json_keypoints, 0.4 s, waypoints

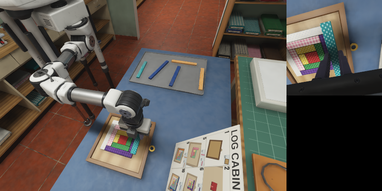R 766 -257 82, 0 0 -100, 96 27 0, 20. Base. Camera 958 -429 638, -40 50 -77, 84 54 -9
{"arm": {"points": [765.8, -256.9, 201.8, 746.9, -262.4, 81.8, 785.6, -251.7, 81.9]}, "base": [0.0, 0.0, 0.000]}

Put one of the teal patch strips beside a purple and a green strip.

{"arm": {"points": [766.5, -262.7, 199.1, 757.2, -265.6, 79.1, 776.6, -260.2, 79.2]}}
